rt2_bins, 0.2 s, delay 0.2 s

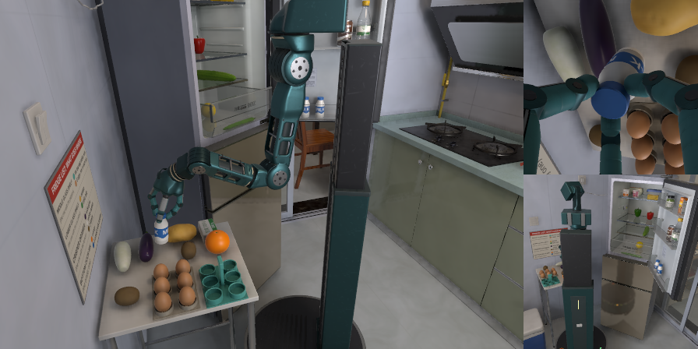R 476 174 965, 35 11 -93, -90 31 -30, 27, tips 0 -20 153, 19 11 152, -20 11 152. Base. Camera 16 1031 1529, 14 -90 -42, -99 -14 -2

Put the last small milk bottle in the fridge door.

0 127 92 141 126 133 101 235 128 128 128 128 128 128 128 128 128 128 128 128
